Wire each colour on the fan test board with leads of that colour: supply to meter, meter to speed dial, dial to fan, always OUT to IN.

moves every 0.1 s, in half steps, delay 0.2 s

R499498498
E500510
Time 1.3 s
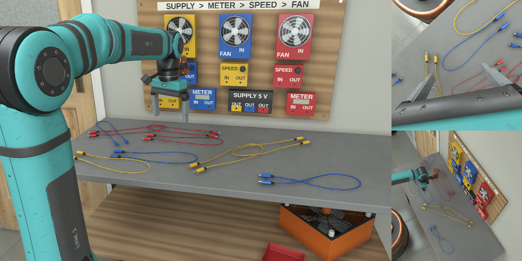C522 R477587493500600500418500557110

E502534
E503568
E505599
E506620
E506624
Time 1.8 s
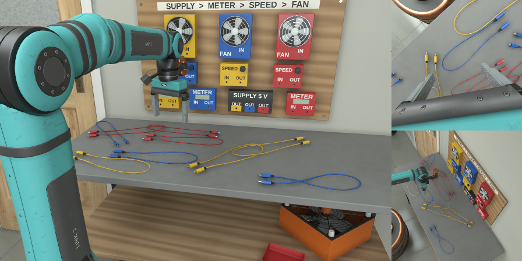C522 R477588493500600500418500557110

E505610
E504580
hold
hold
hold
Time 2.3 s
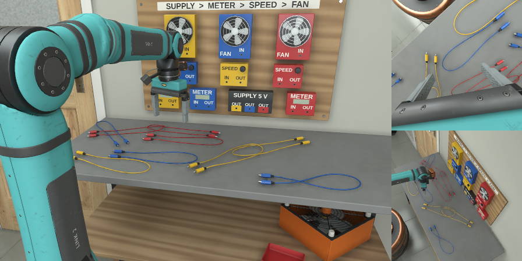C522 R477588493500600500418500557110

hold
hold
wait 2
R530502501505504497460
R563506507511510492460
R601512514516514488460
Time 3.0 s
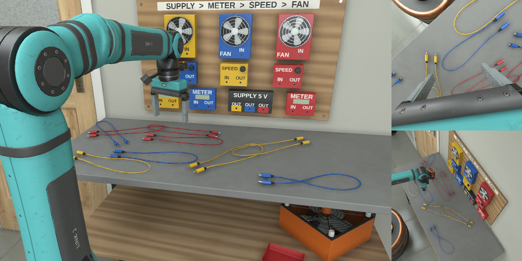C522 R477588493500600500418500557108

R622514518519518484460
R640516522523520480466
R649516523525522479500
R653518524523524477500
R656518525522524476500
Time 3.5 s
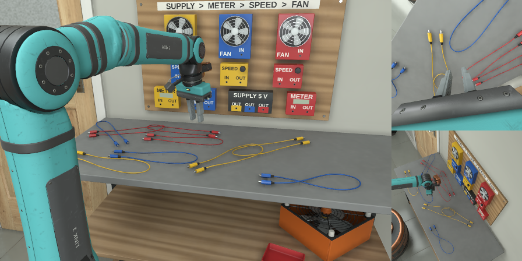C522 R502591497511599513426500567024

R656518527522524473500
R656518527521524474500
R655518530521524472500
R655518533519524472500
R651518539520524470500
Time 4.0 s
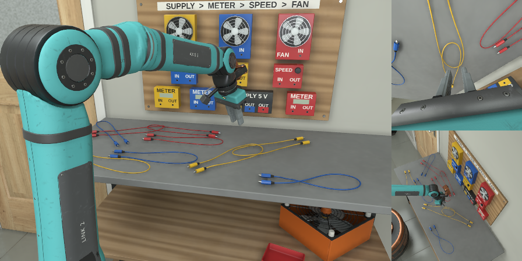C522 R537596504532592525439499580024

R650518542518524469500
R647520548517524469500
R644522552515524468500
R634526553512524470500
R617532551511522471500
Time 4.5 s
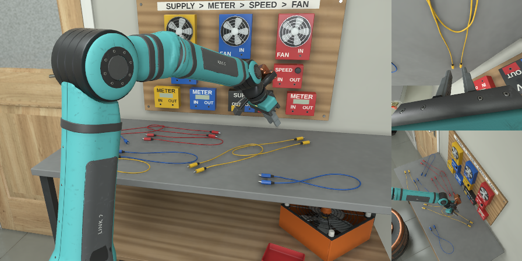C522 R572600513555578528456499590024

R587538541509516479500
R555542527506510485500
R527528513
hold
hold
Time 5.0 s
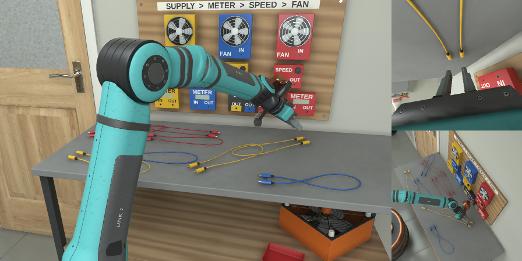C522 R593609522571566524468499595024

R498498500
hold
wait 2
R498494498
hold
R498494498
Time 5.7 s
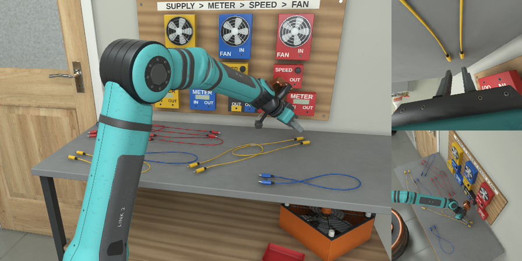C522 R594610523572566524468500595024

hold
hold
R505506512500502500500
R512518525
R517534534500504500500
R515542533
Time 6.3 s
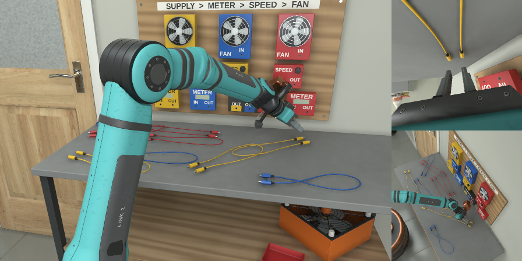C522 R594610523572566524468500595024

R510544523
R505542512
R502534504
R500520500
R498508500
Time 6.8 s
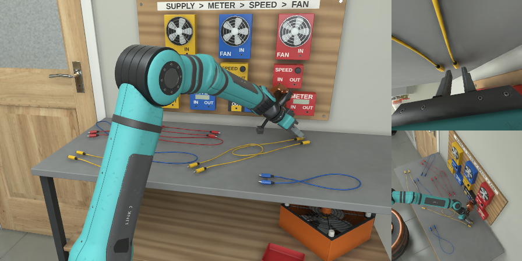C522 R597620529572566523470500595024

R498502498
hold
R498498498500502500476
hold
hold
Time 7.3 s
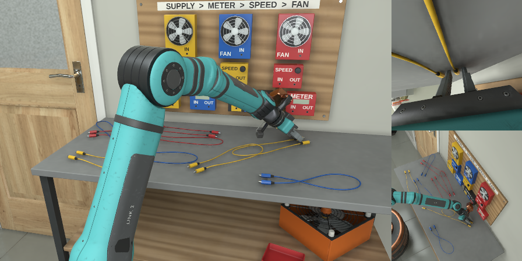C522 R598623530572566523470500595024

hold
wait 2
R487474487500498500500
R471448476500494500500
R444422468500488500500
R418414470500480500500
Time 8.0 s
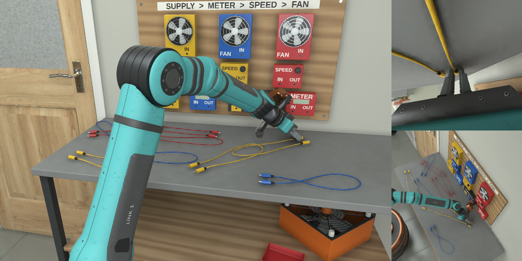C522 R597621529572566523470500595012

R391420480500470500500
R372430491502464500500
R359444505502462500500
R352454517500462500500
R350466525500462500500
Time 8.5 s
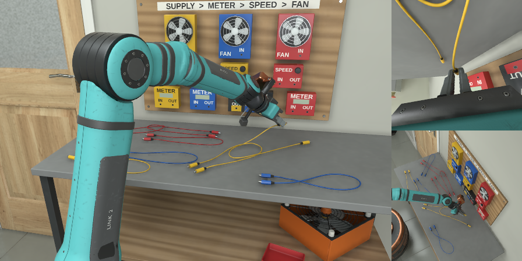C522 R575604524567565537452500588012

R350474531499464502500
R349482536501466503500
R349486542499468502500
R350492545499468502500
R348496548499470502500
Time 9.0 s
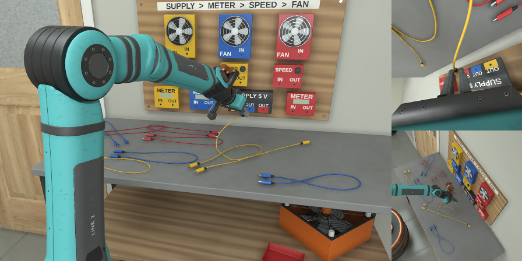C522 R541597530554565553430500571012

R351498549500470503500
R350500551502470501500
R351500552502470501500
R352502553501472501500
R351504554499472501500
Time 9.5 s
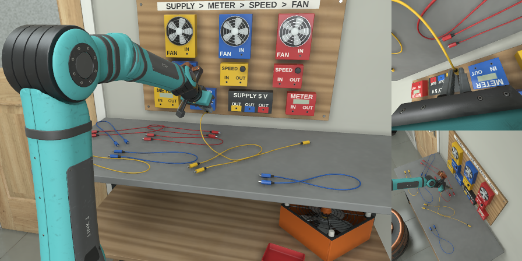C522 R507596541540565564415500553012

R351508556499474501500
R355508560498474501500
R360510564501474502500
R376512574501476502500
R395514580501478502500
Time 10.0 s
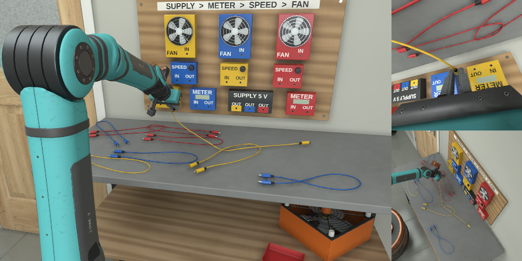C522 R474598554527566571406501535012

R432516581
R465514570501490502500
R489508544
R498502519
hold
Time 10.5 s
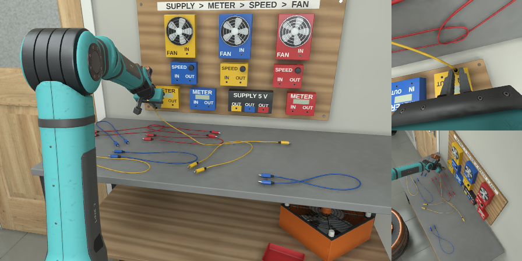C522 R456601571517566573403500523012

hold
hold
hold
hold
hold
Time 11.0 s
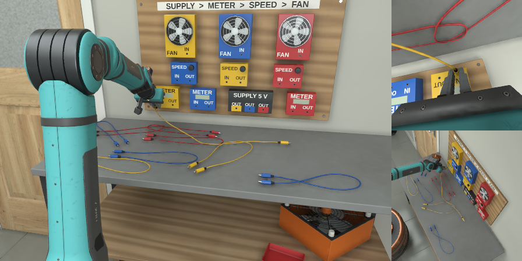C522 R456602573517565574402500522012

R503496496
hold
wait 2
R501498502
R502498508
R504498513
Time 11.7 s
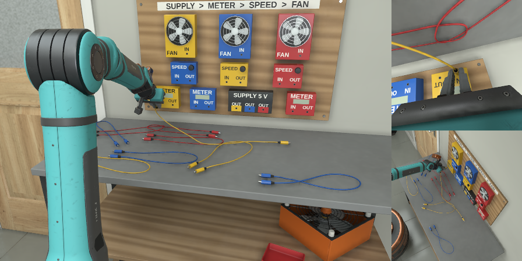C522 R457602572517565574402500522012

R504498513
R505496515
R504496518
R504496518
R505496520502500499500
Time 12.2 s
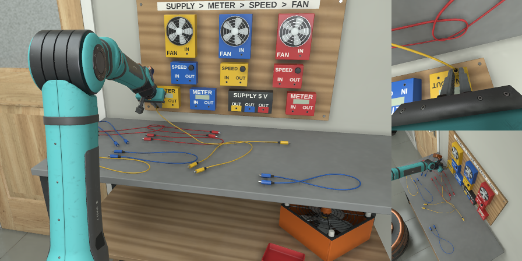C522 R457602575517566574402500522012

R504496516
hold
hold
hold
R500496500
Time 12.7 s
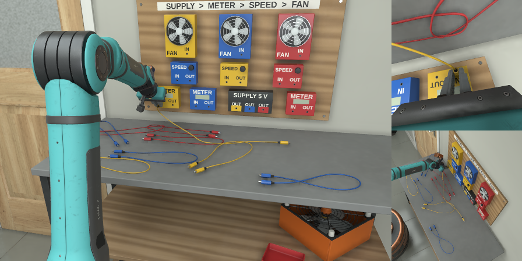C522 R458602578517567573403500522012

R499496494
R498498492
hold
hold
hold
R501496497500500500500
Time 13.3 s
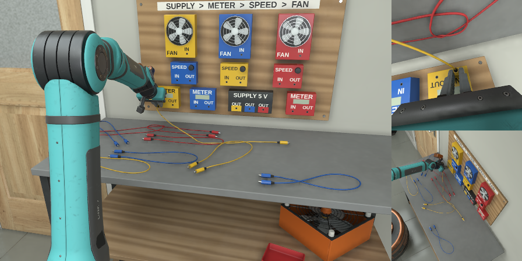C522 R458602578517565574402500522012

hold
hold
hold
R500496496500500500512
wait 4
R501482479500502500500
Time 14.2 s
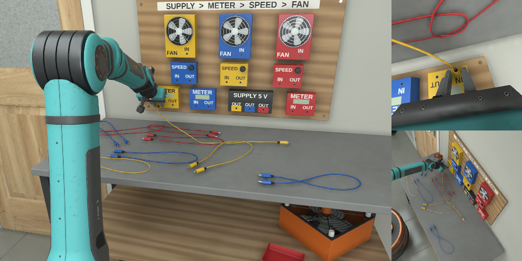C522 R458602577517565574402500522024

R505462455500504500500
R524446428500510500500
R552444413500518500500
R582456407500528500500
R602470405500534500500
R618482407500538500500
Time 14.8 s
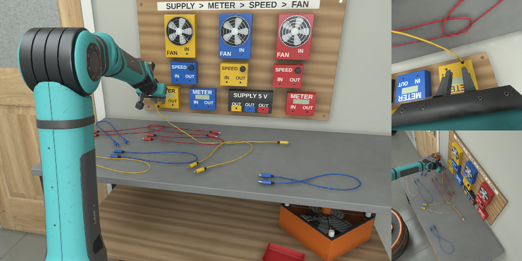C522 R462594567521565573404500528024

R626490408500540500500
R630496412500542500500
R632500416500542500500
R634504418500544500500
R636508419498546499500
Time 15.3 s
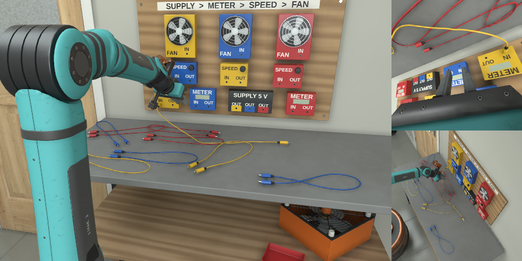C522 R488591546540565564415500553024

R636512423498546499500
R636514426500546500500
R637518429500548500500
R639520435501550498500
R642522443501554498500
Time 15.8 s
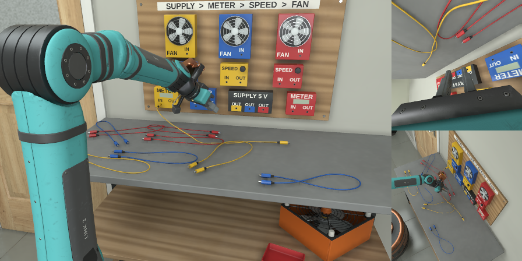C522 R518593529559566547438499579024

R642522450501556498500
R645526461498558500500
R644528473498560500500
R638532488498560498500
R624538500498558498500
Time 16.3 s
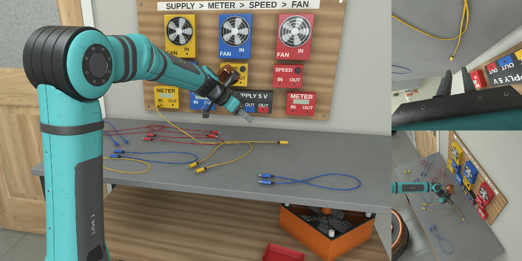C522 R550598516573566520475498597024

R592544505498546498500
R561548505499530498500
R530534502499516498500
R511516502
hold
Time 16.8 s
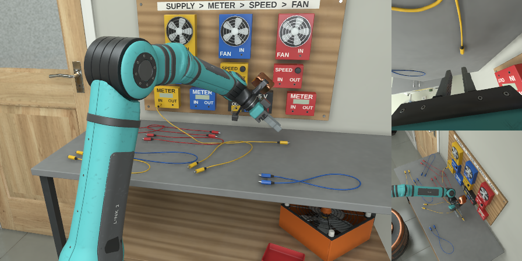C522 R575608516574566490514500599024

hold
hold
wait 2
R498498501
hold
hold
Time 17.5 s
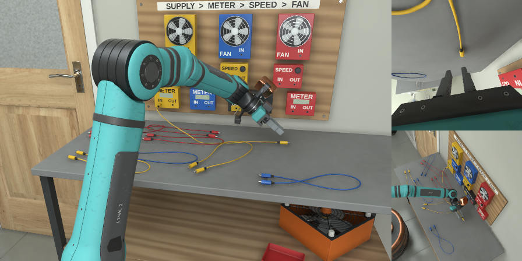C522 R576610516575566488517500599024

hold
R508508508
R513520516
R520536522
R517542521500502500500
R513544514
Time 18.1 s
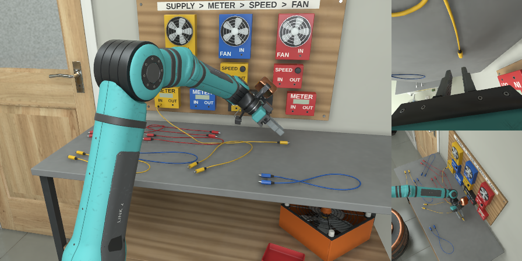C522 R577612518574566488516500599024

R506540508
R503530501
R500518500
R499508498
hold
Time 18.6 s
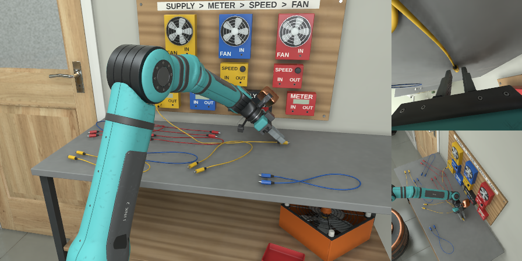C522 R580622521574566487517500598024

hold
R499496498500500500476
hold
hold
R499498498
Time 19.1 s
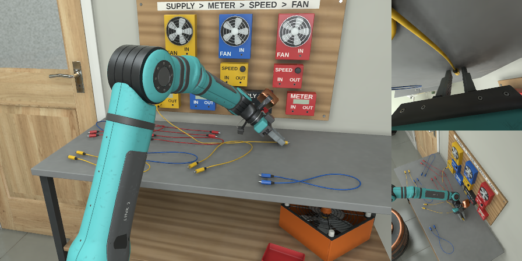C522 R580623521574566487517500598020

hold
hold
R492472491500496500500
R481444482500492500500
R469414478502476499500
R461406484502460499500
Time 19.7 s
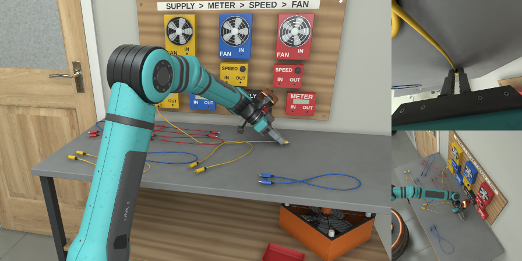C522 R580621520575566488516500599011

R456412495503444501500
R454426507501436502500
R453440519500432502500
R450448526500430502500
R447454533500430504500
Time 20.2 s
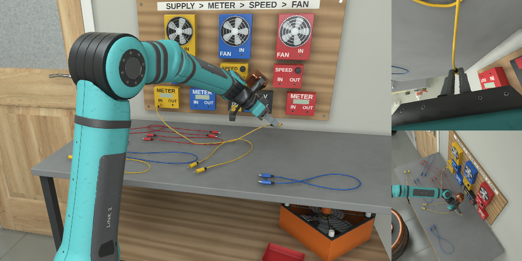C522 R570602519574566515480500598011

R445460537499432504500
R443468540499436504500
R443476541499440504500
R440484543501442503500
R436494546502444501500
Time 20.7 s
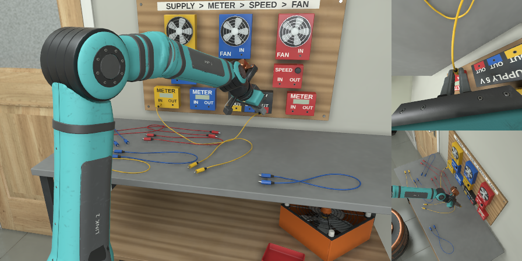C522 R558594527555568549433500575011

R431510552503444500500
R426522558503444500500
R433536572504448499500
R444542583504456499500
R466538585504470499500
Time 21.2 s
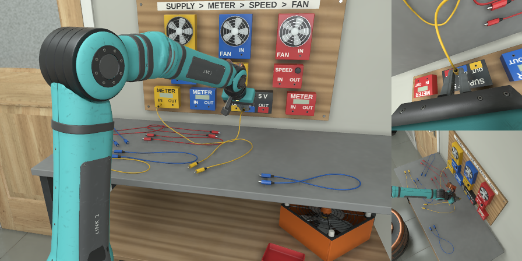C522 R543595538529567568408500539011

R485528572503482501500
R497512545
hold
hold
R499498498
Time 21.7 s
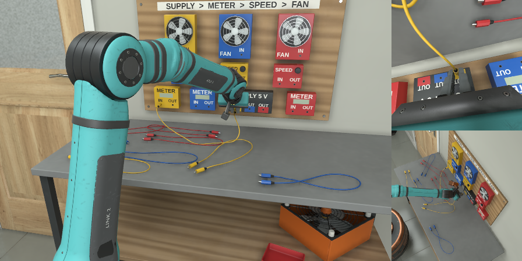C522 R538602554517566574402500522011

hold
hold
hold
R501496506
R504496513
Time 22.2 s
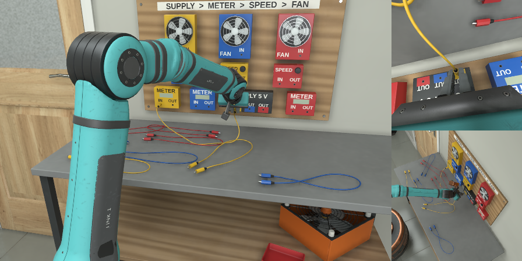C522 R538602554517566574402500522011

R504498518
R504498516
R504496516
R504496518
R504498518
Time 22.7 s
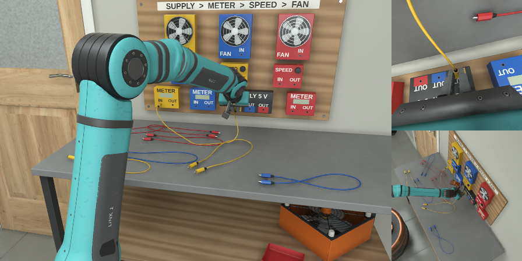C522 R539602557517566574402500522011

R505498520
R503498516
hold
hold
R501498502
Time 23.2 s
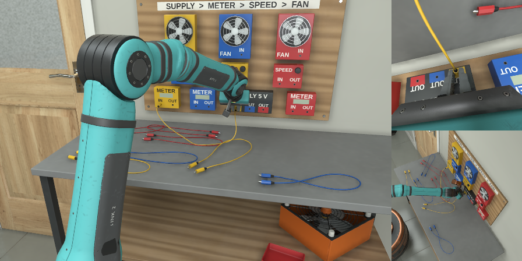C522 R539602560516566573402500522012

R499498494
hold
hold
hold
R497498495500500500512
hold
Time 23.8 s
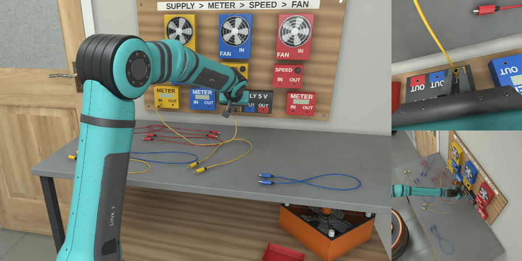C522 R539602560517565574402500522012

hold
hold
R496486488500498500500
R487466469500496500500
R462452450500484500500
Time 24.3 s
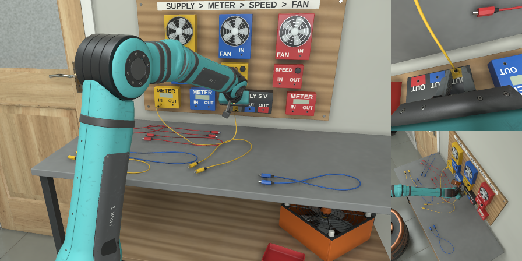C522 R539602559517565574402500522024

R428454437500468500500
R398470439500450500500
R380492450500438500500
R370508462500430500500
R364518469500426502500
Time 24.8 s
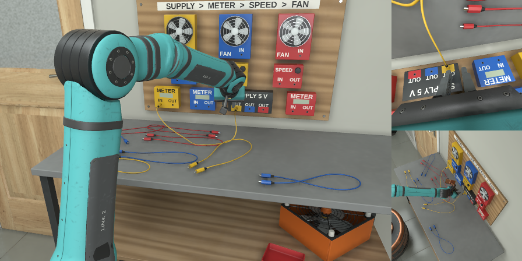C522 R528594549504565576400500505024

R361518474500426502500
R363518474498426502500
R362516475498426500500
R362518474498426499500
R363518477499426502500
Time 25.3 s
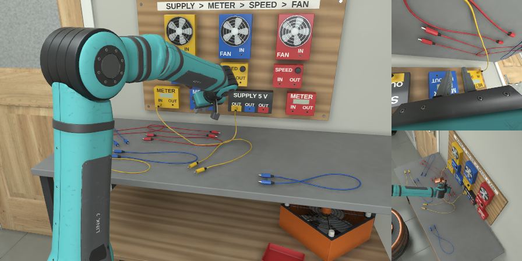C522 R498597542464565567412501452024

R364518476499426502500
R370522477499428502500
R376524478499432502500
R397534481499442501500
R426544485498458501500
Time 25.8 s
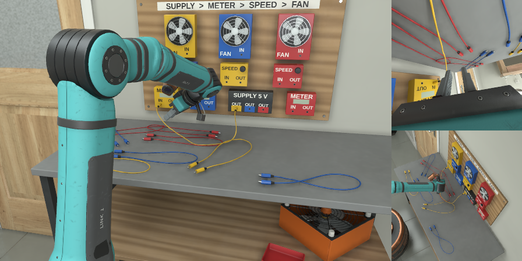C522 R468602536434566537452501412024

R457540491498474501500
R481526494
hold
hold
hold
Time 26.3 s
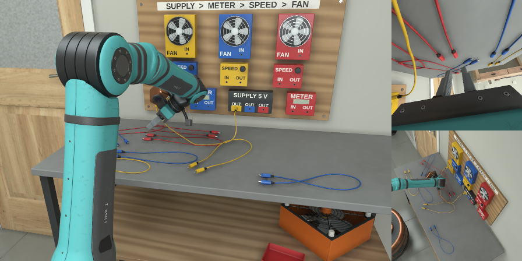C522 R452610534426566515480500402024

hold
R494516501500498500500
R487538501502494499500
R487554501
R491552500500494500500
R497540497
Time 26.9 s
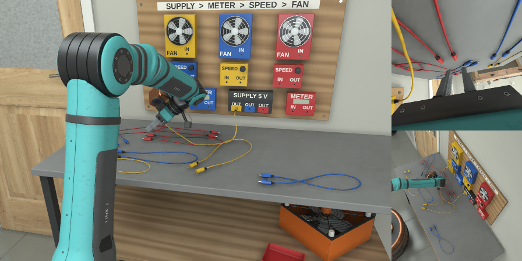C522 R451613534426566514482500402024

R498526496
R501512497
hold
hold
R501498497500500500476
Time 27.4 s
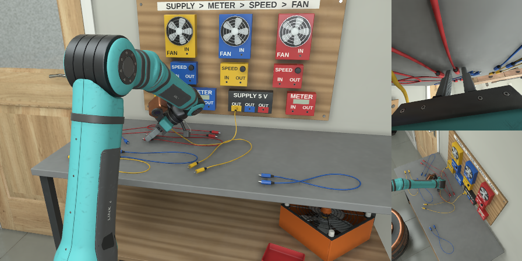C522 R450623534425566512484500401024

hold
hold
hold
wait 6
R507470491502502499500
R515440483502506499500
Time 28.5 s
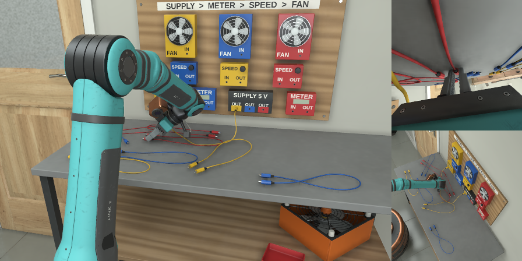C522 R450623534425566512484500401011

R525408466502512499500
R533394451500518500500
R539386436501526502500
R544384427501530502500
R544384418500532500500
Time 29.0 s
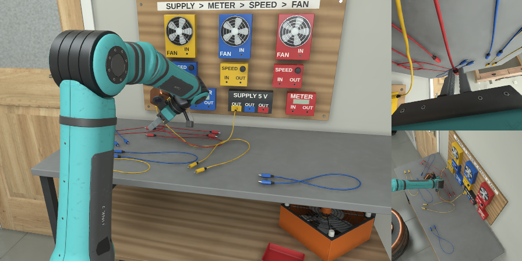C522 R455607528427566518476501403011

R544386416500534500500
R545388415500534500500
R545390414500536500500
R546390412500536500500
R546390413500536500500
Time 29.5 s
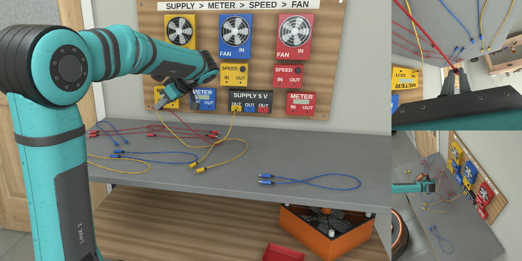C522 R465581510434565537452501412011

R550390413500538500500
R554392415500540500500
R558394416500546500500
R567400424501550498500
R582420444499558497500
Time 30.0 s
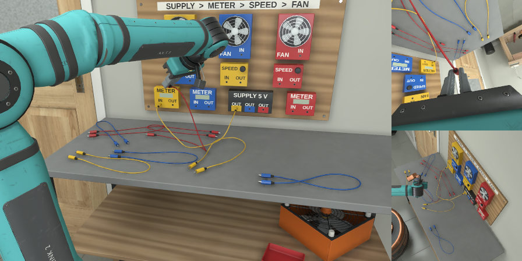C522 R477556490447565555428500431011

R599452473498564499500
R613498514500562500500
R619536546500554498500
R616566570500544498500
R609576578500536498500
